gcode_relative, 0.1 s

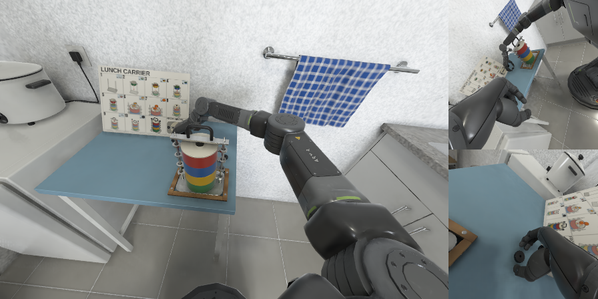R 678 -190 819, 0 1 -100, 58 81 1, 41, tips 15 19 124, 24 75 125, 6 75 125, -10 40 66, -21 39 60. L 394 337 1102, 0 -1 -100, -25 97 -1, 5, tips 15 -32 124, 15 -62 126, 6 -43 74, -10 -40 66, -22 -39 59. Base. Head -31 35. Camera 145 -45 1282, 61 -43 -67, -52 -85 8

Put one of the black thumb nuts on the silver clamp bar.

T1 G91 G1 X-0.2 Y0.2 Z-0.3
T2 G91 G1 X0.0 Y0.0 Z0.0 A0.0 B0.0 C0.0 S5.6
